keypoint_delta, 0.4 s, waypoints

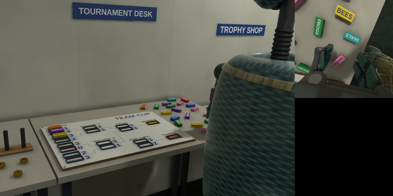R 365 487 1306, -2 100 0, 48 1 -88, 70. Base. Camera 545, 2 29 96, 100 -5 0

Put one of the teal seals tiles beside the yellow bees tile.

R554514514514501505494499496 B500500501
